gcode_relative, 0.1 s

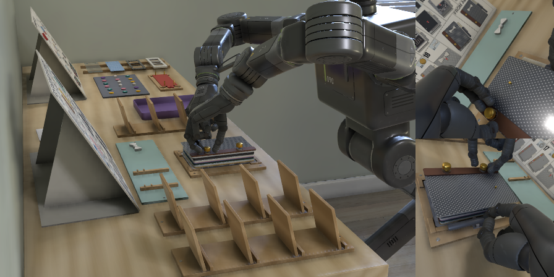R 380 -130 17, -21 24 -95, 69 72 3, 0, tips 32 78 94, 29 110 121, 5 40 64, -10 37 59, -22 38 55. L 451 35 50, 0 0 -100, -89 46 0, 21, tips 15 -29 124, 24 -65 126, 6 -65 126, -10 -40 66, -22 -39 59. Base. Camera 825 1295 531, -27 -90 -33, -96 29 0

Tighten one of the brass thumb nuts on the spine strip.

T2 G91 G1 X0.6 Y0.0 Z-0.1 A0.0 B-0.1 C11.1 S21.3
